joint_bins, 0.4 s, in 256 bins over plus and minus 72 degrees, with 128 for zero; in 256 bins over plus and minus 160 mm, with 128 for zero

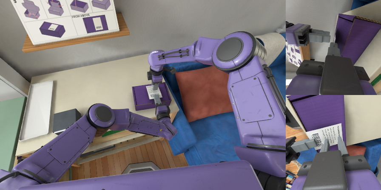R joints 108 7 32 71 -28 -58 -42, 583 -125 892, 0 0 -100, 100 6 0, 30. L joints 66 -21 50 64 -139 -114 75, 510 -127 874, 99 8 -14, -14 -1 -99, 0. Torso joints 817. Base. Head -6 57. Camera 120 -6 1520, 54 -6 -84, -11 -99 0

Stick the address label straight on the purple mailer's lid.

127 127 128 126 128 128 128 80 126 128 129 127 126 128 127 0 129 128 128 128 128 128
